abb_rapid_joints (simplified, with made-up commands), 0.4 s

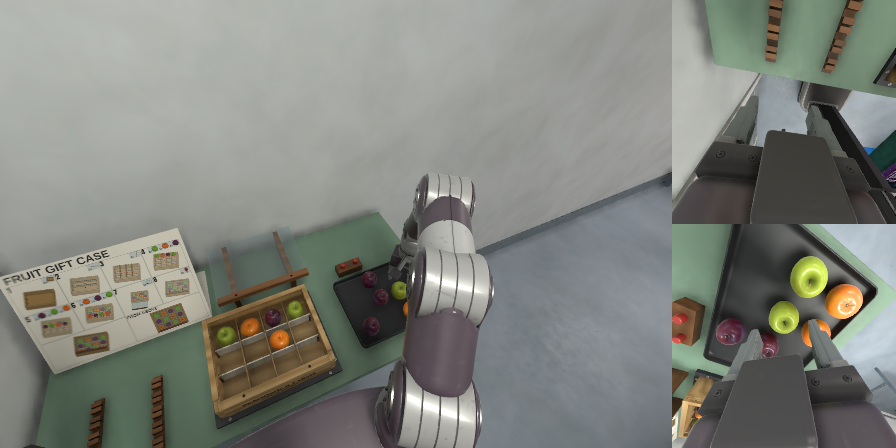R joints 35 48 28 79 1 25 14, 414 -434 93, 1 0 -100, -76 -65 0, 67. L joints 50 10 49 107 -1 15 -49, 243 407 169, -1 0 -100, 0 -100 0, 70. Torso joints 811. Base. Camera 16 -32 887, 63 -28 -72, -40 -92 0
T_ROB_R: MoveAbsJ [34.9,47.7,28.1,78.6,0.5,25.2,14.2], v10, fine, tool0;
T_ROB_R: g_MoveTo 67.1;
T_ROB_L: MoveAbsJ [49.9,9.5,48.6,106.5,-0.8,15.5,-49.2], v10, fine, tool0;
T_ROB_L: g_MoveTo 69.7;
Set_torso [810.6];
Set_base [0.0,0.0,0.0];

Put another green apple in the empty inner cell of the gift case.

T_ROB_R: MoveAbsJ [34.8,52.5,28.5,75.5,0.5,23.1,14.3], v80, fine, tool0;
T_ROB_L: MoveAbsJ [49.9,9.5,48.6,106.5,-0.8,15.5,-49.1], v10, fine, tool0;
